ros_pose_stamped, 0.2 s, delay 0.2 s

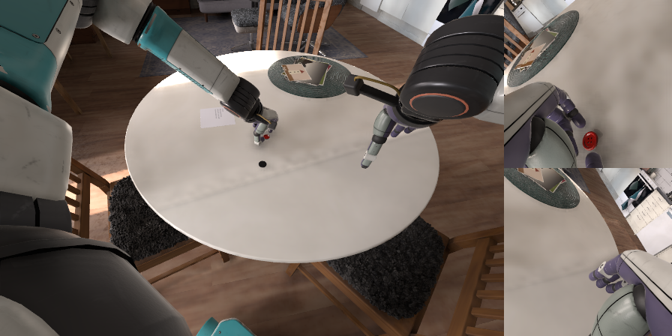R 519 6 166, 0 0 -100, 100 0 0, 93, tips 15 -10 122, 21 103 119, 4 105 123, -13 105 119, -28 101 98. L 565 286 1, 0 0 -100, -100 0 0, 16, tips 17 -23 104, 17 -72 105, 6 -36 87, -9 -31 79, -18 -32 70. Camera 134 43 459, 51 35 -78, 57 -82 0
right_pose: {position: {x: 0.5191, y: 0.0061, z: 0.1662}, orientation: {x: -0.707, y: -0.707, z: 0.001, w: 0.000}}
right_gripper: {position: 0.0931}
right_thumb: {thumb_x: 0.0148, thumb_y: -0.0097, thumb_z: 0.1220}
right_index: {index_x: 0.0213, index_y: 0.1034, index_z: 0.1191}
right_middle: {middle_x: 0.0039, middle_y: 0.1051, middle_z: 0.1229}
right_ring: {ring_x: -0.0126, ring_y: 0.1054, ring_z: 0.1195}
right_little: {little_x: -0.0284, little_y: 0.1015, little_z: 0.0984}
left_pose: {position: {x: 0.5648, y: 0.2857, z: 0.0007}, orientation: {x: 0.706, y: -0.708, z: 0.000, w: 0.001}}
left_gripper: {position: 0.0162}
left_thumb: {thumb_x: 0.0172, thumb_y: -0.0231, thumb_z: 0.1042}
left_index: {index_x: 0.0172, index_y: -0.0722, index_z: 0.1052}
left_middle: {middle_x: 0.0064, middle_y: -0.0365, middle_z: 0.0867}
left_ring: {ring_x: -0.0089, ring_y: -0.0312, ring_z: 0.0786}
left_little: {little_x: -0.0183, little_y: -0.0324, little_z: 0.0704}

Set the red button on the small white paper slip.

right_pose: {position: {x: 0.5191, y: 0.0064, z: 0.1667}, orientation: {x: -0.707, y: -0.707, z: 0.000, w: 0.000}}
left_pose: {position: {x: 0.5653, y: 0.2859, z: -0.0086}, orientation: {x: 0.707, y: -0.707, z: 0.000, w: 0.000}}
left_gripper: {position: 0.0164}
left_thumb: {thumb_x: 0.0170, thumb_y: -0.0236, thumb_z: 0.1046}
left_index: {index_x: 0.0167, index_y: -0.0724, index_z: 0.1057}
left_middle: {middle_x: 0.0063, middle_y: -0.0365, middle_z: 0.0869}
left_ring: {ring_x: -0.0087, ring_y: -0.0318, ring_z: 0.0777}
left_little: {little_x: -0.0181, little_y: -0.0329, little_z: 0.0710}
